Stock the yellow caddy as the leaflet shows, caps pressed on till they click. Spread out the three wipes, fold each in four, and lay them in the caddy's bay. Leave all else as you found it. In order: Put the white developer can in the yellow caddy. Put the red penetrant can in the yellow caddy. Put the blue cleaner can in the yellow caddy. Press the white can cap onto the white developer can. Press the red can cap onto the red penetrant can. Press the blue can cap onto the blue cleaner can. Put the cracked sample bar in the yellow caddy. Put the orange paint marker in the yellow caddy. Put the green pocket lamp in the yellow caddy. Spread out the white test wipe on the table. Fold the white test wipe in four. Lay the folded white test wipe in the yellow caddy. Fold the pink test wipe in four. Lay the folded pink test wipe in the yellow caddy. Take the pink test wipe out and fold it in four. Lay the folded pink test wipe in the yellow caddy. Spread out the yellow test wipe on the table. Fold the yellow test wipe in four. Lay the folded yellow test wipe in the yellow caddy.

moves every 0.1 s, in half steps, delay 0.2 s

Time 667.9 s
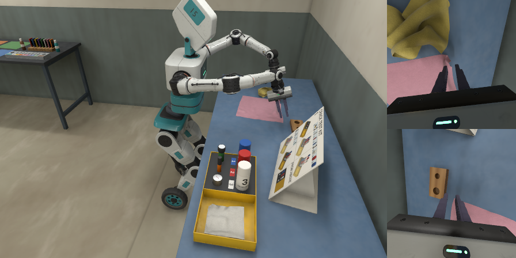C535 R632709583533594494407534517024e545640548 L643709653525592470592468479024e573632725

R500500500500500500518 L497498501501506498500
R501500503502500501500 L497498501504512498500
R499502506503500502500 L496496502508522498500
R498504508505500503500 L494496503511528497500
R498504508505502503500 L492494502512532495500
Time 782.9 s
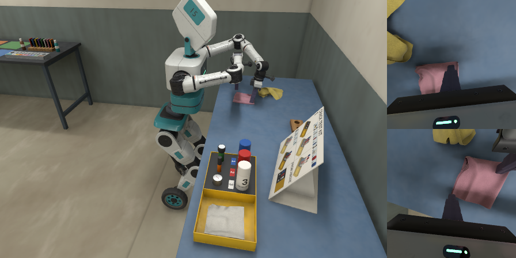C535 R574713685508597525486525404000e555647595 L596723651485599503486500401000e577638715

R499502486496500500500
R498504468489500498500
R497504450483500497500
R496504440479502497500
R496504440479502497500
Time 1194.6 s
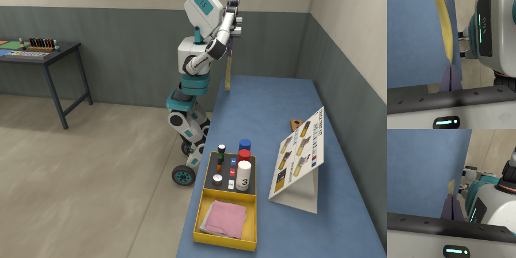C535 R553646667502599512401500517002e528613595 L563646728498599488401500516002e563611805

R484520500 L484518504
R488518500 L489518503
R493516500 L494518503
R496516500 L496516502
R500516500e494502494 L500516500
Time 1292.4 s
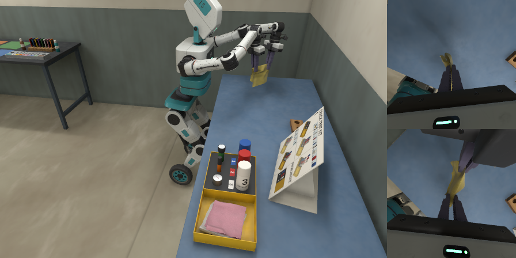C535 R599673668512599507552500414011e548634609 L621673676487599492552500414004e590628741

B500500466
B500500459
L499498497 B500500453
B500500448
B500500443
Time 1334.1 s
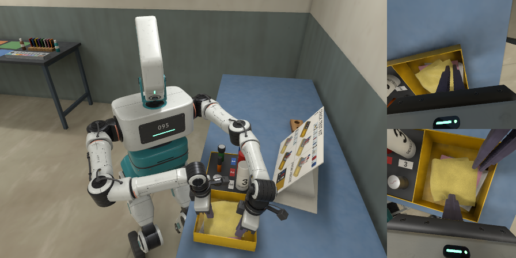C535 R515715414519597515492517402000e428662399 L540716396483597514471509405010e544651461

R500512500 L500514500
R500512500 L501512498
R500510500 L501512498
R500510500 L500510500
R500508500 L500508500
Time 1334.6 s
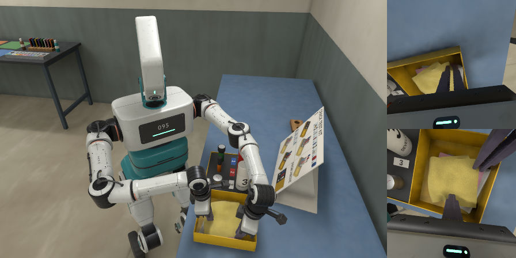C535 R515719414519597515492517402000e428664399 L540720395483597514471509405010e544653460

hold
L500504500
hold
hold
L500504500497500501500
L499504502496500500505
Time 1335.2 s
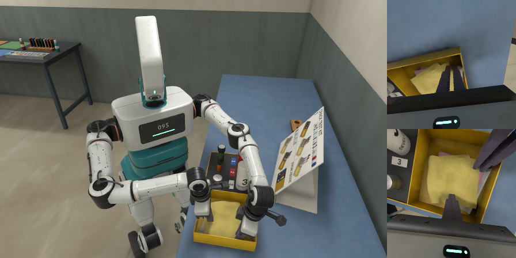C535 R515720414519597515492517402000e428664399 L540721395483598514471509405010e544654460

L502504501496500500500
L500504500497500501510
L501504503
L502504504499500502506
L501504505
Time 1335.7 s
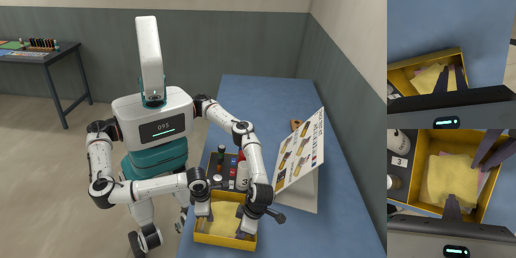C535 R515720414519597515492517402000e428664399 L540721396483598511471506404019e549653463

L501502505500500500505
L503502506
L502504504500500500505
L501502505
L501502505502498501505
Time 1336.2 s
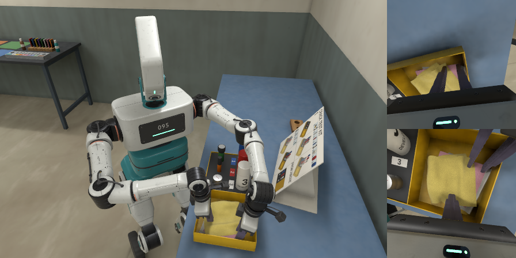C535 R515720414519597515492517402000e428664399 L540721397483598510471505404035e552652465

L503502506
hold
L504502505501500498500
L503502506
hold
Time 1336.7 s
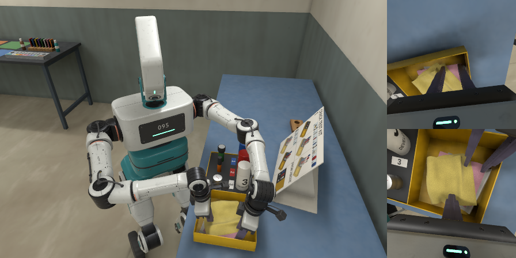C535 R515720414519597515492517402000e428664399 L540721398482598511471505404040e553652466

hold
hold
L502496501
L501488503502500501460
L501482503502498501500
L499480502500496500500
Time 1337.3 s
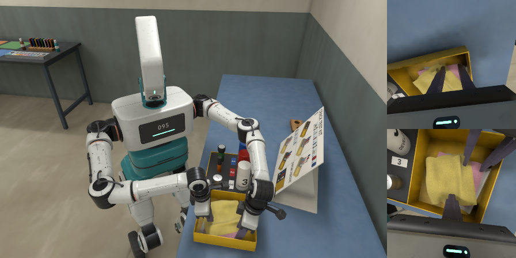C535 R515720414519597515492517402000e428664399 L541720399483598511471506404040e554652467

L499482509503490499500
L500486516505482499500
L501488522506476497500
L503490527508472498500
L501494526508472498500
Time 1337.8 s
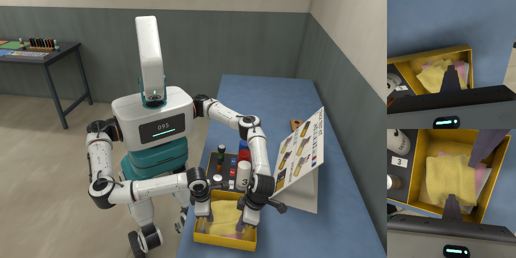C535 R515720414519597515492517402000e428664399 L541715402482598512482509402000e557649469

L500500523508476498500
L502508517507482500500
L500516512505488499500
L500518507504494498500
L501516503503498499500
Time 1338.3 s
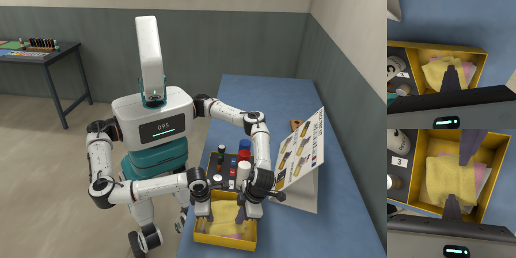C535 R515720414519597515492517402000e428664399 L541715407481597514503515401000e561648473

L502514501
L500514500
L500512500
L500508500
L500504500
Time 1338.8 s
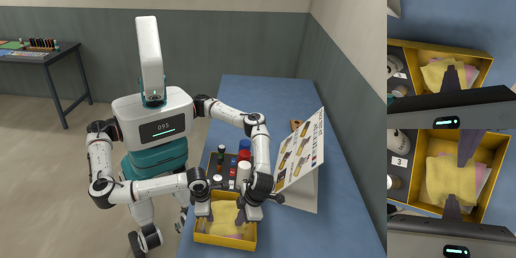C535 R515720414519597515492517402000e428664399 L541719408482597516506517402000e561650472

hold
hold
R500504500503500499510
R500504500503500499508
R500504500500500500500
hold
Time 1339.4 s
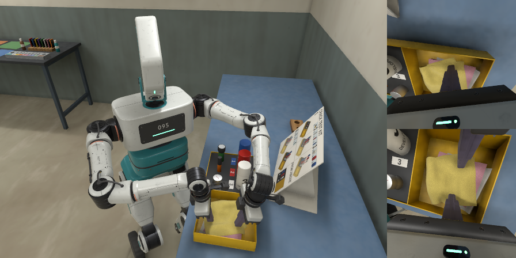C535 R515720414520597516492518402000e428664399 L541720408482597516506517402000e561650472

hold
R499504497
hold
hold
R500504500500500500506
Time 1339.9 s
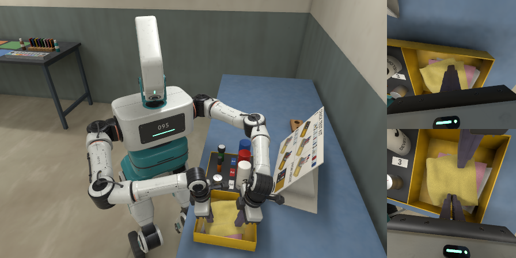C535 R515719414520597515492517402006e428664399 L541720408482597516506517402000e561650472

R501504503
R500504504497500501513
R500504507
R499504506496502502508
R500504507
R500506507497500501507
R501504510497500501500
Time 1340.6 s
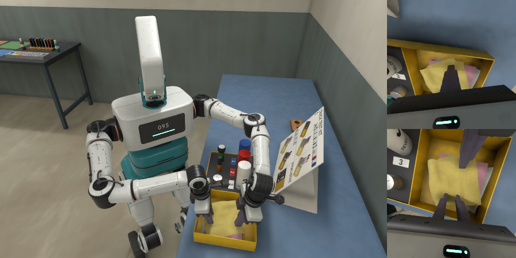C535 R515719415519597512492514401026e428664399 L541720408482597516506517402000e561650472

R499504509497500501507
R501504510497500501500
R500504507497500501508
R501504510
R500504507499500502507
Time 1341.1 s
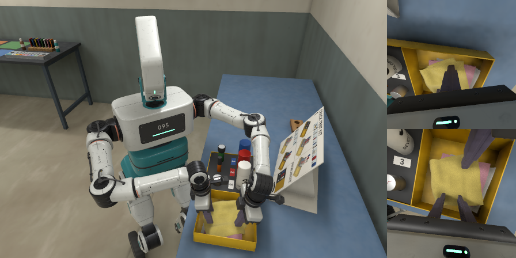C535 R516719417519598509492511401047e429663399 L541720408482597516506517402000e561650472

R501504510499500502500
R499504509499500502507
R499504509
R500504507497500501506
R501504510
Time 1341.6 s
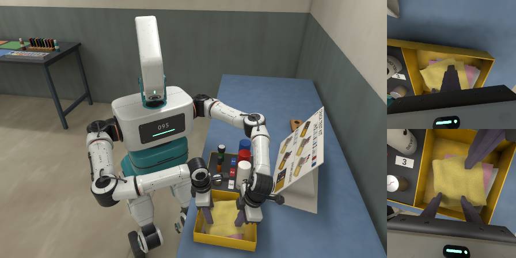C535 R516719419518598507492509401061e430662400 L541720408482597516506517402000e561650472

R502504508
R499504509500500500497
R499504509
R501504505500500500509
hold
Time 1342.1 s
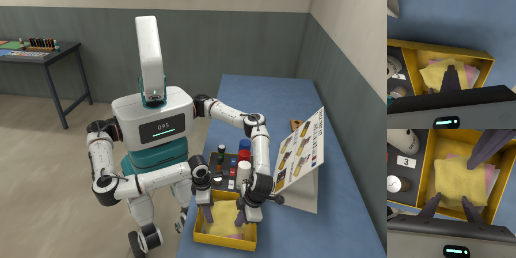C535 R516719421519598505492507401067e431662400 L541720408482597516506517402000e561650472

hold
hold
hold
hold
R499502502
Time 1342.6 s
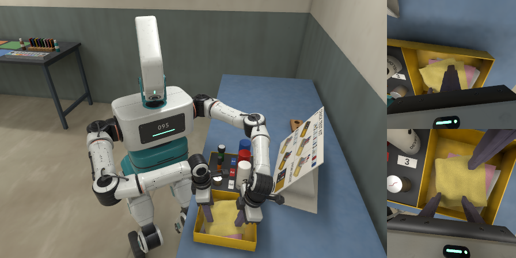C535 R516719422519598505492506401066e431662400 L541720408482597516506517402000e561650472

R499498502 L500498500
R502492501 L500492500
R502486501 L500484500
R502482501 L500480500497502501500
R503478499 L502478501
R504476498 L502476501497504501500
R504472493502502501500 L502470504496506500500
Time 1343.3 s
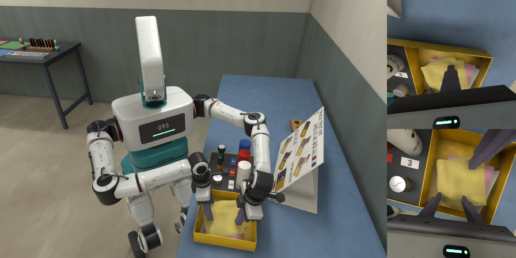C535 R516716422518598505492507401066e432660400 L541716408482597515505516401000e562648473

R505468487503502502539 L503464506494510499540
R507462483501502503500 L505462507494510499540
R506462485501504503500 L505460507494512499540
R505460487501504503500 L507458508494512499540
R504458489499504502500 L508456507494510499540
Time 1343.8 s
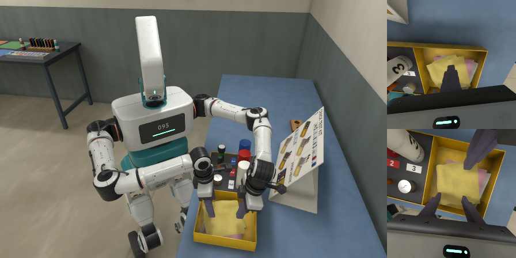C535 R518707419517598506490508401066e434655401 L542707410483598511498511401019e564643477

R502456492496502502500 L504458505496510500540
R501458494496502502500 L504458505496510500536
R502466497496502502500 L504468505497506501500
R501478498 L503478502498504499500
L500490500500502500500
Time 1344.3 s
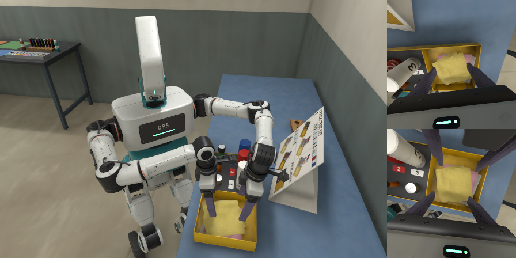C535 R518696417515599504487506401105e437648403 L544696412485599507488505401105e566638480

hold
hold
R500500500
L500500500
R497494498 L498494499
R494488499499502502500 L495488497498500499500
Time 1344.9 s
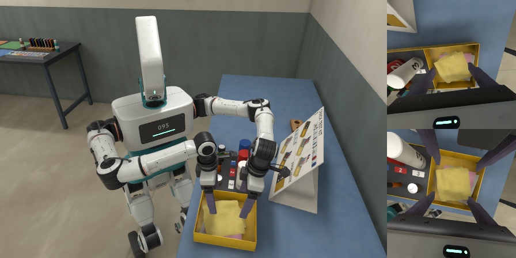C535 R519694417514599503487505401105e437647403 L544694412485599507487505401105e565637480

R488482497 L490478497498502499500e494482503
R483476497497502501500 L488472497498502499500
R479468497497504501500 L486464496497502498500
R475462495497504501523 L482458494497504498523
R473460496496504502500 L480454495497504498500
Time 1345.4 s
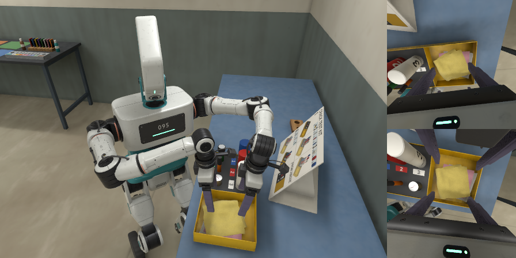C535 R515689416514599502485504401105e435644403 L541688411486599506486504401105e563633480

R471460495498506503500 L479452497497504498500
R466462494498506503500e477464500 L478454499497504498500
R462462494498506503500e470464499 L473458498497504498500
R457466494499506502500e465474496 L471462502497504498500
R455470494501506503500e463474497 L470466503499504497500
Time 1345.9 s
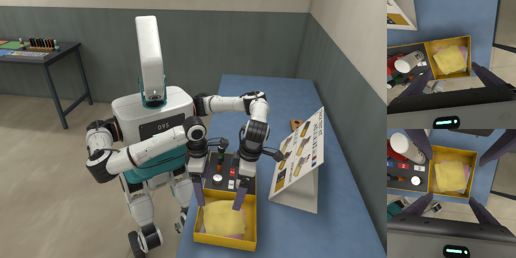C535 R507678414512599498480501402128e429636402 L536676410488599503482501402128e559627479

R451474492500506504500e459468499 L466470506499504497500
R447474492500506504500e457476498 L465470508499504497500
R446474494502506504500e454478499 L464470509499504497500
R446476494502506504500e452472502 L464472509499504497500
R446476494501506503500e454476503 L464472509499504497500
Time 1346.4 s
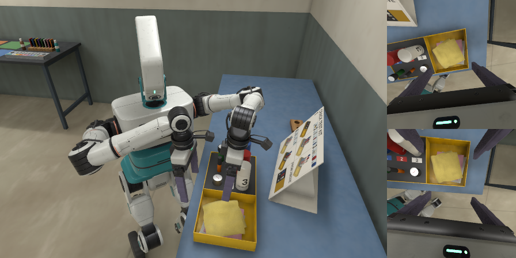C535 R494670412509600497474500403128e417629402 L527667411491600502478500402128e554622478

R448476493500506504500e461484503 L464474509499504497500
R451478492501506505500e462482506 L468474507499504497500
R455480494502506504500e460476509 L473478507499504497500e478478501
R464484495501504503500e467484509 L475482506e479476504
R473488498501502503500 L481486505500502500500e484480504
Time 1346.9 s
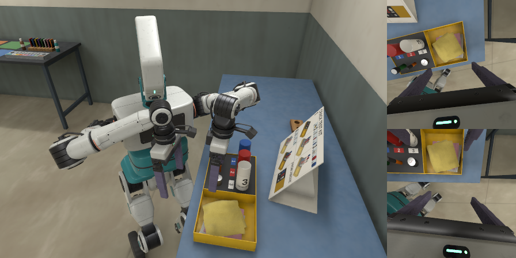C535 R479664411506600498468500405128e405623403 L517659414494600501474500403128e549616478

R485492498501502503500 L489490503500502500500
R492496498 L495494501
R494498499
hold
R500500500
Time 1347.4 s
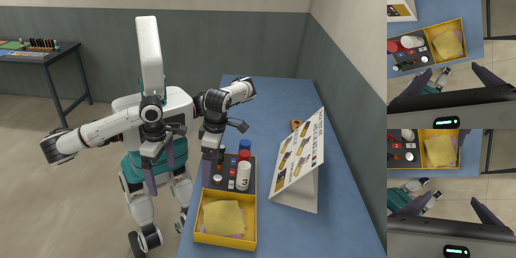C535 R474661410505600498467500406128e401622404 L514656415495600501473500404128e547613479

hold
hold
hold
hold
hold
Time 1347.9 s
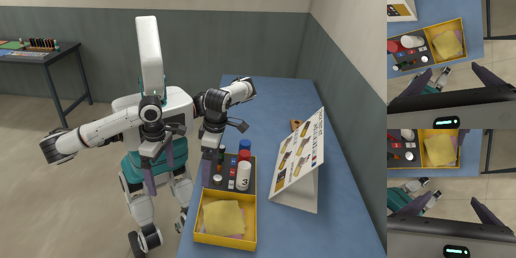C535 R474661410505600498467500406128e401622404 L514656415495600501473500404128e547613479

hold
hold
hold
hold
hold
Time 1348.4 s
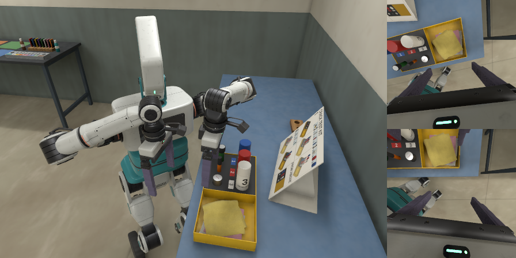C535 R474661410505600498467500406128e401622404 L514656415495600501473500404128e547613479

done
